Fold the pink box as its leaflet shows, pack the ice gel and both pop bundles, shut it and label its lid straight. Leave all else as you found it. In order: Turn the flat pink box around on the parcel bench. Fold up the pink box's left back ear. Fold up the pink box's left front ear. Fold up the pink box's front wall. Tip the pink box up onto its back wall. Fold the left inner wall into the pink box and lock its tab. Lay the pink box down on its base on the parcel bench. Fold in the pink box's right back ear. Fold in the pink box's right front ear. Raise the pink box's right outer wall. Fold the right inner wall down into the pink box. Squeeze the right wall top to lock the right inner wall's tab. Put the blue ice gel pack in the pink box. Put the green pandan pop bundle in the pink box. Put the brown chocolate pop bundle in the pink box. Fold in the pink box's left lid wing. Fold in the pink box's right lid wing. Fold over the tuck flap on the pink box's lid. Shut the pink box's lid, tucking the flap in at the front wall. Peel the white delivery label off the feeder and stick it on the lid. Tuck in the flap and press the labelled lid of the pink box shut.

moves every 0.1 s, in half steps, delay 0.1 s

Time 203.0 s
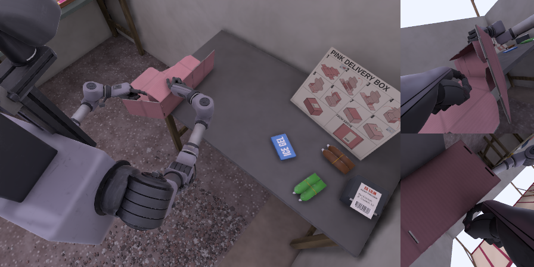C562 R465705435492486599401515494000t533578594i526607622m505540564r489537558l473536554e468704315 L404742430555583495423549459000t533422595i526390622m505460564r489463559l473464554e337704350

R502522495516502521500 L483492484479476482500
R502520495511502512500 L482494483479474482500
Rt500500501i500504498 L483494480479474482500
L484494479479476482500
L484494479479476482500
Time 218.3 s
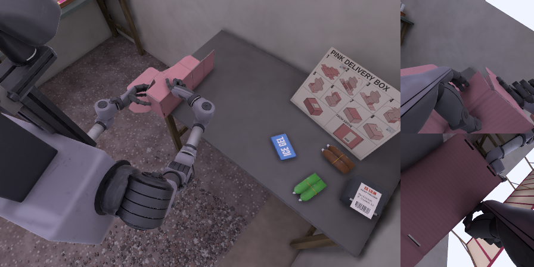C562 R465706435494482598400508495000t532578595i526610621m505540564r489537558l473536554e467704315 L426728426595529491490503401073t515497625i525408625m505411625r485411621l464413610e349711331

L531502486498536496500t501483500i499511501m500504500
L530504480496538497500t501480499i499512500m500505500r500504500l500501499
L524504476496538497500t501487500i499509500r500503500l500499499
L520504474498536496500t501498500i500503500m500500499l500498499
L517502480497534495500t501504500m500498500l499497498
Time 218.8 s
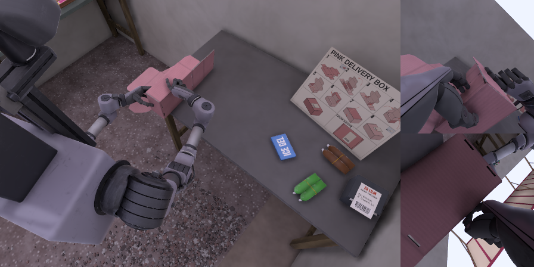C562 R465706435494483598400508495000t533578595i526610621m505540564r489537558l473536554e467704315 L432729420588526460459502409053t515484625i524416626m505415625r486415621l465419611e354709342

Ri501503499 L510502488495530496500t501499500i499507500m500506500r500504500l500500498
L503502494494528497500t500496499r501508500l501503498
L502504495494526497500r501508500l501505498
L502504495495526496500t500495499i500506499m500504500r501508500l501505499
L502502495495528496500t500496500i499506499m500504500r501506500l501505500
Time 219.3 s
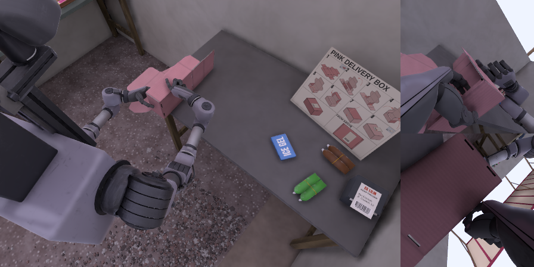C562 R465706435494482598400508495000t533578595i527611621m505540564r489537558l473536554e467704315 L433729418578520441440500420046t515482624i523420626m505421625r487423621l466423609e358705354

Rt501500500 L502502495494528497500i500506499l501504500
L502504492493524495500t500497500i500506500m500504500r500503500l501504500
L506512486490510490500t500497500i500506500r500503500l501503500
L509518479486496487500t500497500i500506500m500503500r500503500l501503500
L507516483t500496500i500505500m500503500r500504500l501503500
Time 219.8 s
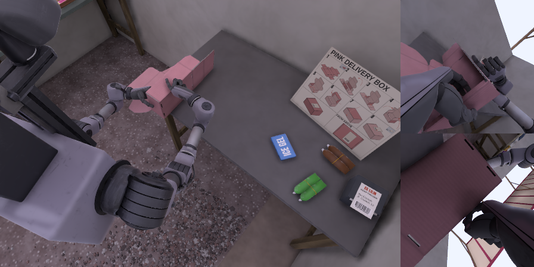C562 R465706435494482598400508495000t533578594i527612621m505540564r489537558l473536554e467704315 L434729416568510427427500432036t515477624i523426625m505426625r487429621l467429609e364701362

L502508490496496497500i500505500m500504500r500501500l501503500
Lt500496499l501503500
Lt500496499i500505499m500504499r500501500l501503500
Ri500501499 Lr500501500l501503500
Lt500498500m500503500
